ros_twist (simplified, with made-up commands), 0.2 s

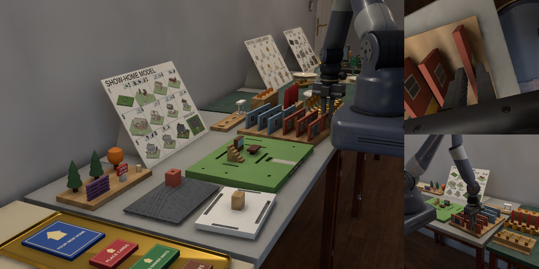R 265 -281 69, 0 1 -100, -99 11 0, 15. Base. Camera -65 1354 509, 44 -84 -30, -89 -46 -1

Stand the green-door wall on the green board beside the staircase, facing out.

twist: {linear: {x: 0.002, y: -0.002, z: -0.018}, angular: {x: 0.00, y: 0.00, z: 0.00}}
gripper: {position: 0.015}
cmd_vel: {linear: {x: 0.000, y: 0.000}, angular: {z: 0.00}}
